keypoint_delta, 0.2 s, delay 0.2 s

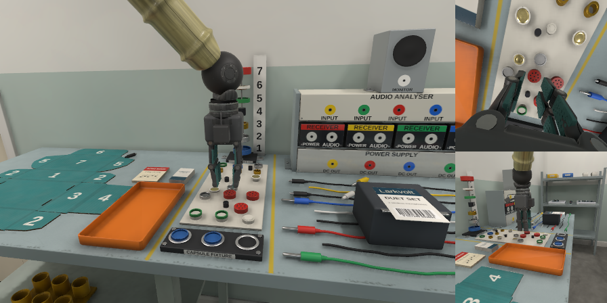R -9 252 578, 1 100 -1, 99 -1 -15, 33. Base. Camera 316, -1 31 95, 100 3 0

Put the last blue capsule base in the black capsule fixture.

R516502600500499501501499503 B500500500
